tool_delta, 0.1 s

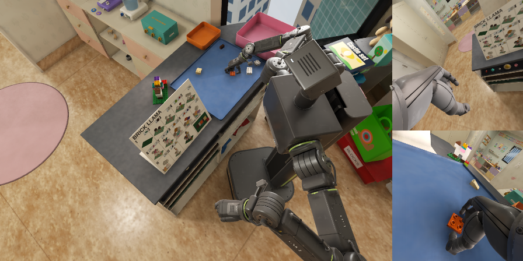R 173 1153 982, -2 98 -18, -100 -1 7, 28, tips 13 11 91, 13 68 92, 6 36 62, -8 34 55, -18 33 50. L 60 796 100, 0 100 0, 99 0 -11, 30, tips 13 -10 104, 12 -69 105, 5 -37 63, -8 -34 55, -17 -32 50. Base. Camera 1157, -5 89 45, 100 6 0

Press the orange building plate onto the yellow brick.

R500500504500500500500t500499500i500500500m500500500r500500500l500500500 L500500500500500500501t499500501i500500500m500500500r500500499l500500500 B500500500
